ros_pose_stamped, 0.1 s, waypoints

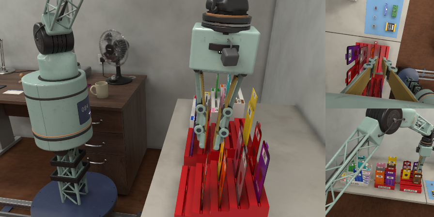R 745 -601 233, -5 2 -100, -100 0 5, 18. Base. Camera 731 -1138 535, -16 90 -40, 99 17 0
pose: {position: {x: 0.7445, y: -0.6011, z: 0.2329}, orientation: {x: 0.708, y: -0.706, z: -0.024, w: 0.011}}
gripper: {position: 0.0179}
base: {forward: 0.0000, left: 0.0000, turn_left: 0.000}

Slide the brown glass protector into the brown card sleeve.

pose: {position: {x: 0.7436, y: -0.6061, z: 0.1907}, orientation: {x: 0.708, y: -0.706, z: -0.015, w: 0.015}}
base: {forward: -0.0004, left: -0.0001, turn_left: 0.000}
